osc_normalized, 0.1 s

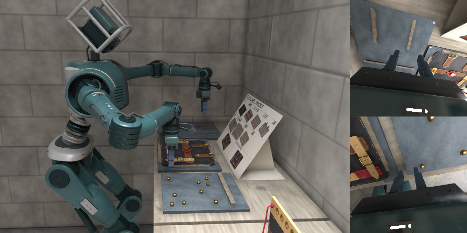R 344 -229 57, 1 1 -100, 1 -100 -1, 28. L 548 279 129, 0 -1 -100, 0 -100 1, 48. Base. Camera 289 -1296 539, 6 96 -27, 100 -6 2

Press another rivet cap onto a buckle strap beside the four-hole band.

[-0.018, -0.072, -0.023, 0.000, 0.000, 0.000, 0.50, 0.000, 0.000, 0.000, 0.000, 0.000, 0.000, 0.12, 0.000, 0.000, 0.000]
